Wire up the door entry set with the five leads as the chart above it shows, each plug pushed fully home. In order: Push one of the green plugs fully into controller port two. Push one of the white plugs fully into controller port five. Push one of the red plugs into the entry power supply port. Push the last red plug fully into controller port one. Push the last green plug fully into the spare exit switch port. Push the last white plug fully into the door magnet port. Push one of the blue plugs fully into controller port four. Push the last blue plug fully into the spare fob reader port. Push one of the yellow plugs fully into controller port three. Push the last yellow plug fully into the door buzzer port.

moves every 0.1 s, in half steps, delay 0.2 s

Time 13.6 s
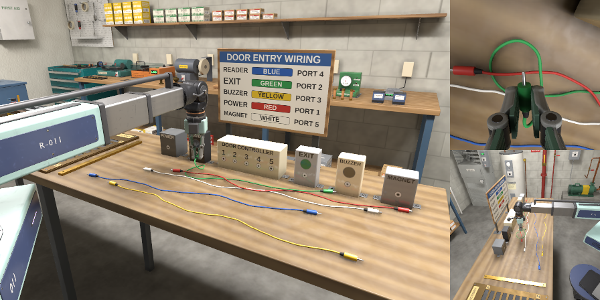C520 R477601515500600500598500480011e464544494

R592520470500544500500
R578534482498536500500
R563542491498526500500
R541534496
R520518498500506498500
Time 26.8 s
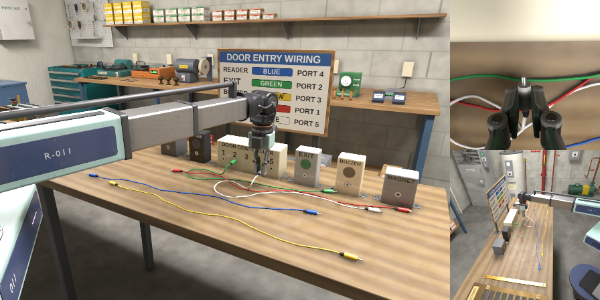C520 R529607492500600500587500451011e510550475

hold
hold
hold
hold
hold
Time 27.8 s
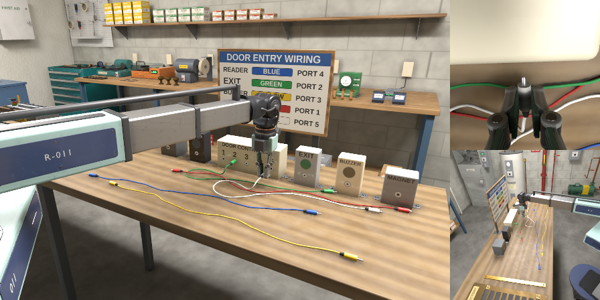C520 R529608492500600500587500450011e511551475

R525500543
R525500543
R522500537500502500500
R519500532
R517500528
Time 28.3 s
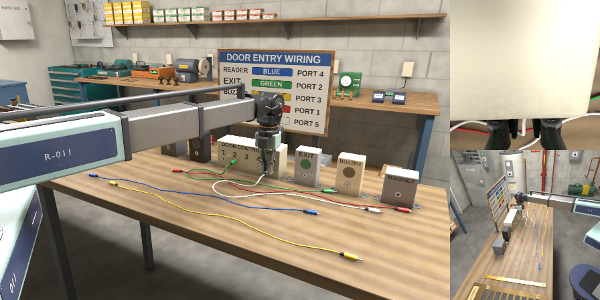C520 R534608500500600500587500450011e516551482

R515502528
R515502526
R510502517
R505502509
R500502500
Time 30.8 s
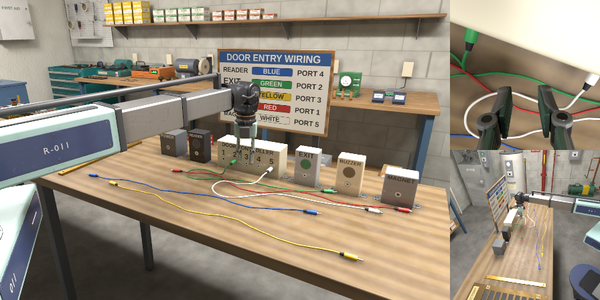C520 R512600503500600500600500494026e495544484

R433500521500452502500
R429500522500452500500
R429500522500450500500
R429500522500450500500
R429500520500450500500
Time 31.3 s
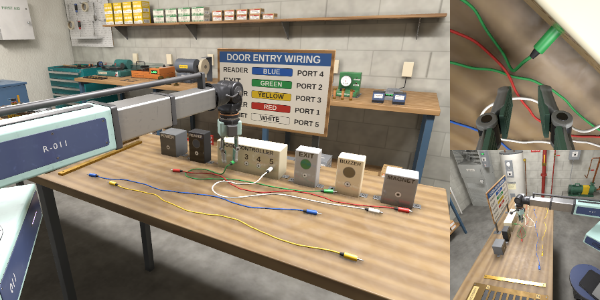C520 R498600508500600500596500529026e483544488

R429500522500452500500
R429500520500452500500
R429500522500452500500
R429502520500452500500
R431502521500450502500
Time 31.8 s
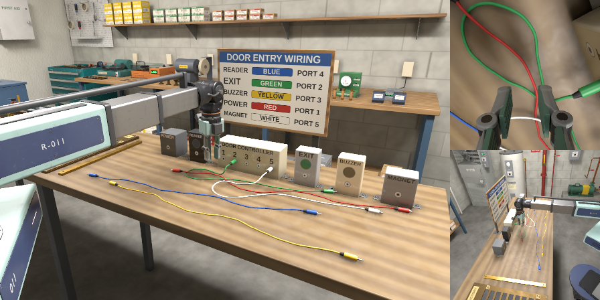C520 R483600512500600500579500561026e469544491

R433502521500450502500
R437502521500450502500
R440504520500452500500
R436506519500452500500
R429510520500454500500
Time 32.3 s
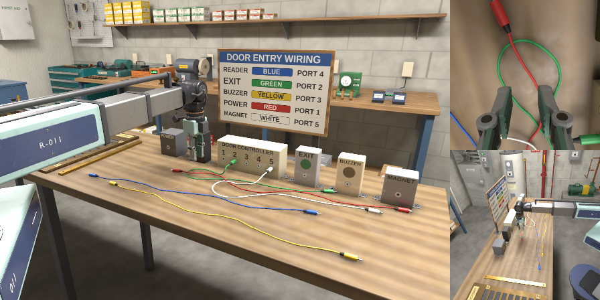C520 R469601517500600500552500585026e457544495

R425512522500454500500
R429514522500456500500
R446512518500464500500
R469508511
hold
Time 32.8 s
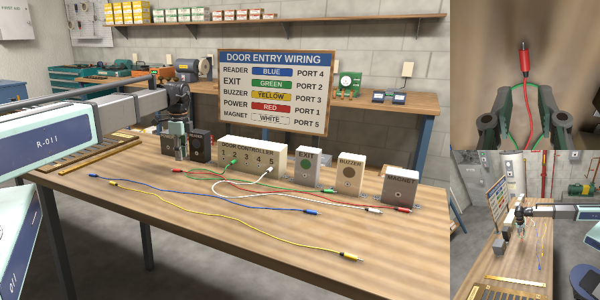C520 R455603521500600500522500598026e445546498

hold
hold
R498518500500502500500
R496538500500506500500
R496556500500508500500
R496560502500508500500
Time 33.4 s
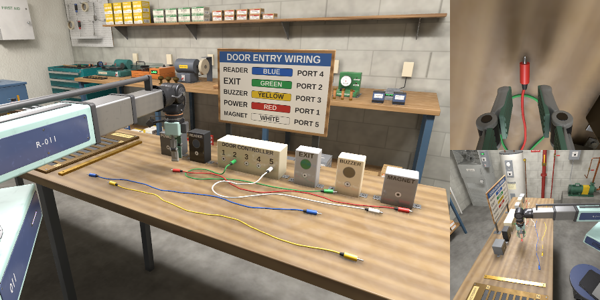C520 R453605522500600500519500598026e443549499

R498554502
R498542500
R500524500
hold
hold
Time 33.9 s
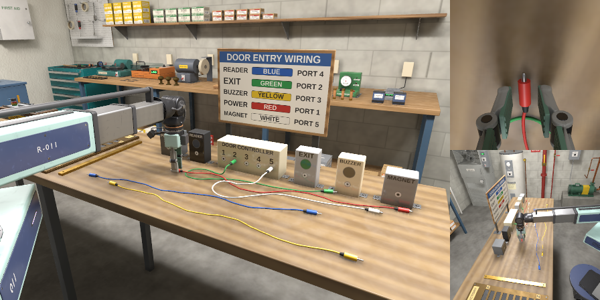C520 R452616522500600500523500597026e443557499

R500500500500500500474
hold
hold
hold
hold
hold
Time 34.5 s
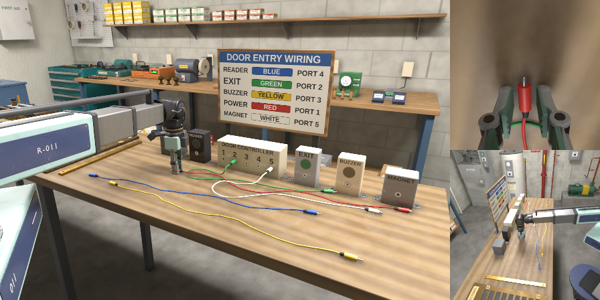C520 R452616522500600500523500597012e443558499

R500498500
R500480500500502500500
R500462500500506500500
R500454500500518500500
R498456502500532500500
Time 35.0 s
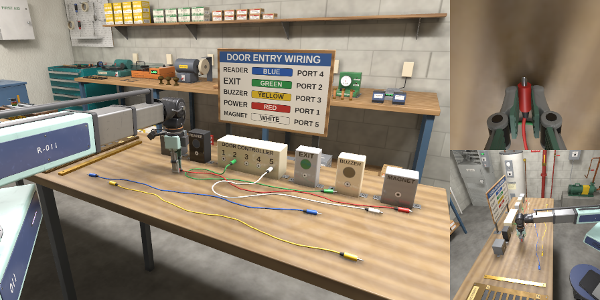C520 R452614522500600500524500597011e443555499

R496460504500542500500
R493464505500546500500
R491470509500548500500
R489474513500548500500
R486478517500548500500
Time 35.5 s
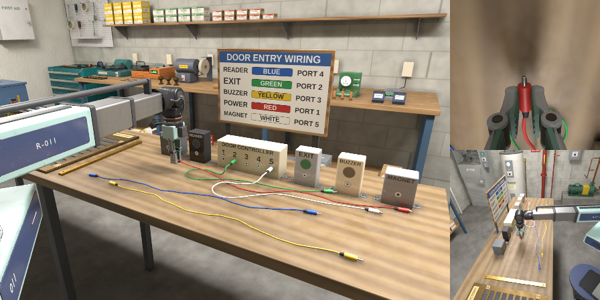C520 R452605522500600500550500587011e442548499

R484482516500546500500
R482486518500546500500
R480488520500548500500
R477492524502548500500
R475494527502548500500
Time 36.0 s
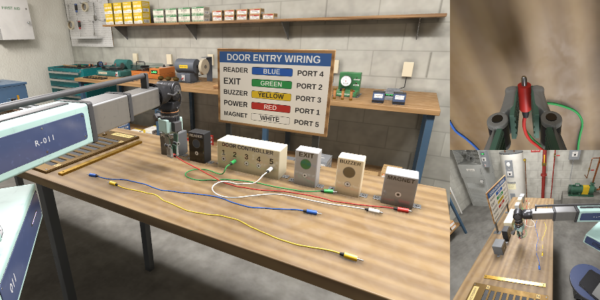C520 R448601526500600500579500562011e439545503

R473496529500546500500
R470498531500548502500
R470500531500548502500
R471500529500548500500
R471500529500548500500
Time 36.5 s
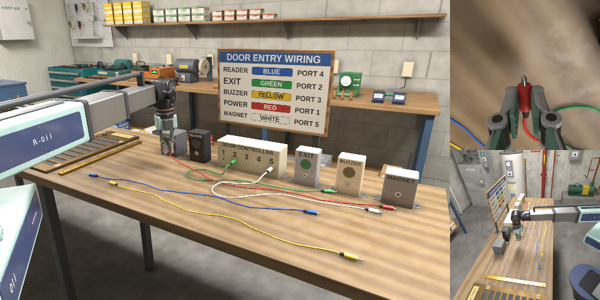C520 R442601532500600500594500534011e435544508

R473500529500548500500
R475502529500548500500
R475502527500546500500
R475504527500546500500
R477506526502548500500
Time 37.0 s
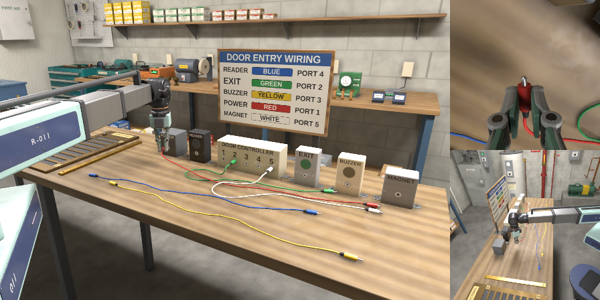C520 R437601538500600500600500500011e430544514

R479510528502548500500
R479512530500546500500
R478516532500546500500
R480522532500544500500
R485528531500536500500
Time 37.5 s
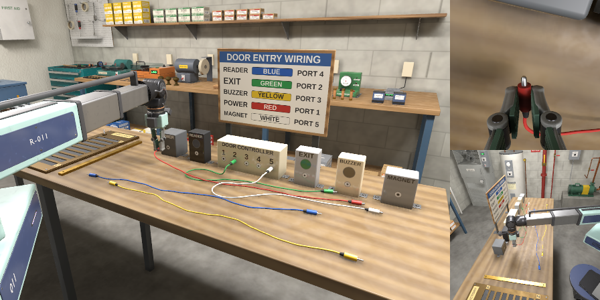C520 R432603544500600500594500467011e426546520

R489530529500526500500
R492522521
hold
hold
hold
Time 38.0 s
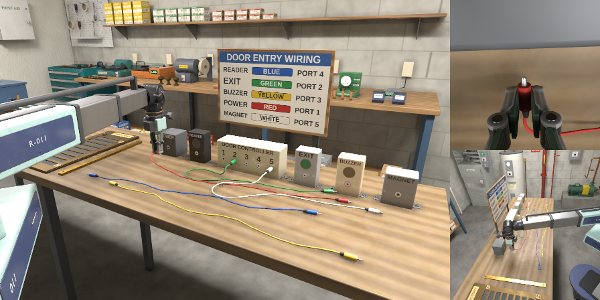C520 R429608549500600500587500450011e423550525

R510500517
R520500534
R527500545
R525500545
R522500537
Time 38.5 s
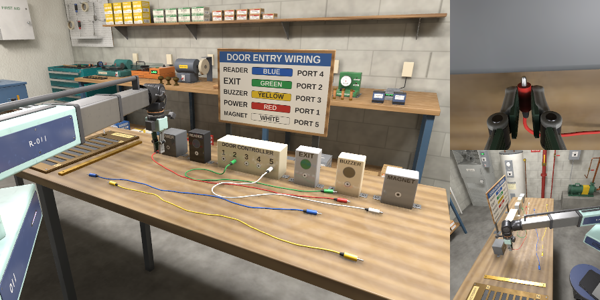C520 R432608554500600500587500450011e426551529

R519500532
R517500528
R515500528
R514500524
R508500517
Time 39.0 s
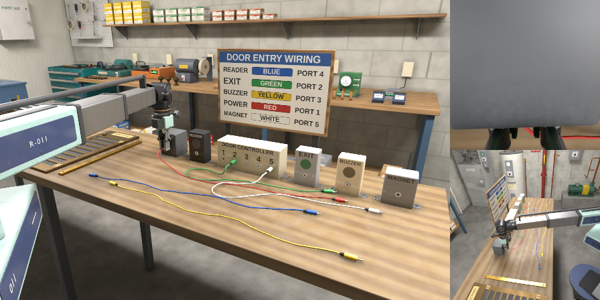C520 R435608560500600499587500450011e429551536

R503500508
R498500500
R498500498
hold
R498500498
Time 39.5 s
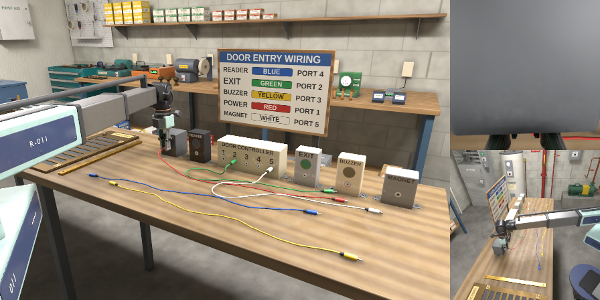C520 R436608560500600500587500450011e429551536

hold
hold
R498500498500500500515
hold
hold
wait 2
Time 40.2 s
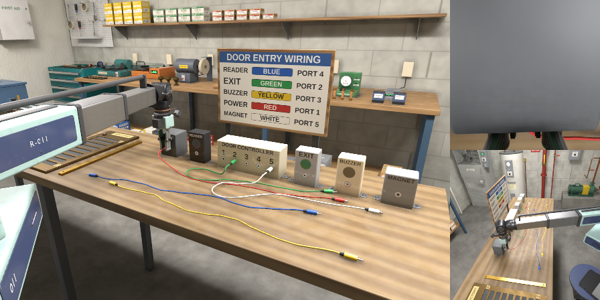C520 R435608560501600500587500450026e429551535

hold
R497486492
R491464475
R507450454500506500500
R542454432500514500500
R579472420500524502500
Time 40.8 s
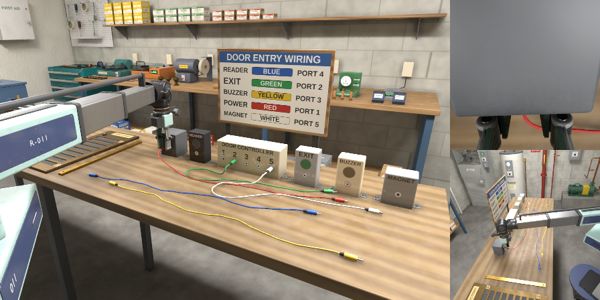C520 R435604556501600500586500450026e428547532

R605488419500530502500
R617496422500534500500
R621500427500534500500
R623500427500534500500
R623500427500534500500
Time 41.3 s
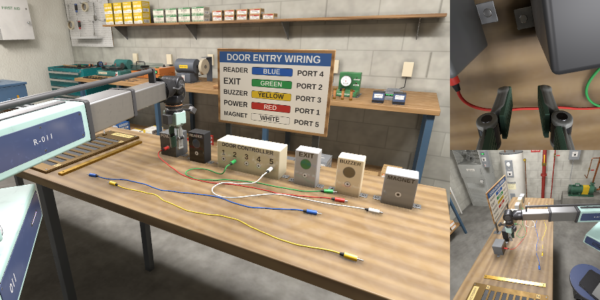C520 R455600540500600500574500433026e446544516

R625500427498534500500
R625500427498534498500
R625500427498534498500
R623500427500532498500
R623500427500532500500
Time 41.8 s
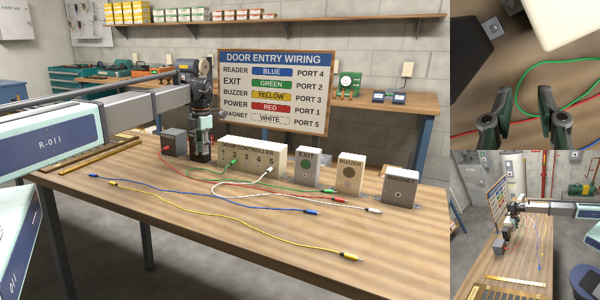C520 R484600523500600500553500415026e469544503

R623500427500532500500
R623500427500534500500
R623500427500534500500
R623500427500534500500
R623502427498532500500
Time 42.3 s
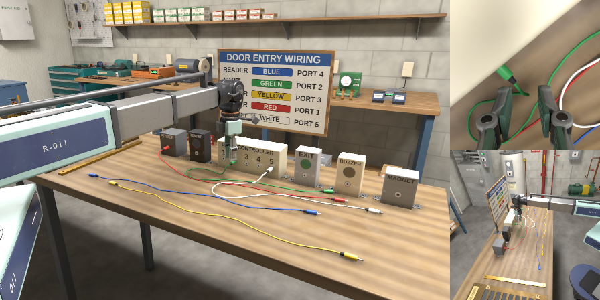C520 R507600509500600500534501406026e492544490

R623502427498532498500
R625500427498532498500
R625500427500534498500
R625500427500534500500
R623500427500534500500
